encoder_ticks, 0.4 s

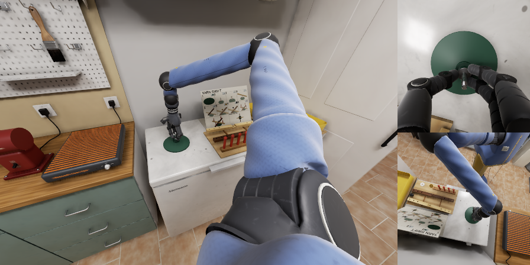R joints -48 122 39 109 -70 15 143, 688 -498 61, 0 0 -100, 99 -16 0, 15, tips 0 -21 176, 15 17 177, -15 15 177. Torso joints 606. Base. Head -49 35. Camera 113 -74 588, 54 -61 -58, -75 -66 0
1496,3437,2492,3283,1249,2217,3673,15,0,-21,176,15,17,177,-15,15,177,606,0,0,2048,1495,2447

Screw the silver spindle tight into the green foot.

1493,3437,2494,3283,1248,2217,3719,22,0,-25,176,15,22,178,-15,19,178,606,0,0,2048,1496,2447
